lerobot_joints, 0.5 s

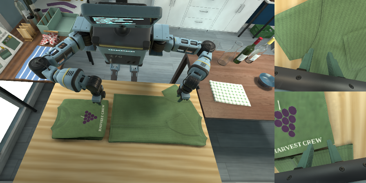R joints 115 37 -90 118 -94 89 -9, 430 -129 102, 0 1 -100, -100 0 0, 35. L joints 106 91 -85 124 -93 84 -57, 365 441 91, 0 -1 -100, 100 -1 0, 35. Torso joints 385. Base. Camera 817 66 890, -52 6 -85, -2 100 9
{"right_j1.pos": 114.6, "right_j2.pos": 37.0, "right_j3.pos": -90.3, "right_j4.pos": 117.6, "right_j5.pos": -94.0, "right_j6.pos": 88.7, "right_j7.pos": -9.2, "right_grip.pos": 32, "left_j1.pos": 106.1, "left_j2.pos": 90.7, "left_j3.pos": -84.8, "left_j4.pos": 123.7, "left_j5.pos": -93.3, "left_j6.pos": 83.7, "left_j7.pos": -57.5, "left_grip.pos": 31, "t1.pos": 385.4, "forward.pos": 0.0, "left.pos": 0.0, "turn_left.pos": 0.0}

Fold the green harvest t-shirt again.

{"right_j1.pos": 110.8, "right_j2.pos": 29.3, "right_j3.pos": -92.8, "right_j4.pos": 122.7, "right_j5.pos": -99.0, "right_j6.pos": 87.6, "right_j7.pos": 3.8, "right_grip.pos": 32, "left_j1.pos": 106.6, "left_j2.pos": 105.8, "left_j3.pos": -94.1, "left_j4.pos": 134.2, "left_j5.pos": -98.0, "left_j6.pos": 76.5, "left_j7.pos": -61.1, "left_grip.pos": 31, "t1.pos": 388.1, "forward.pos": 0.1, "left.pos": 0.3, "turn_left.pos": 0.0}
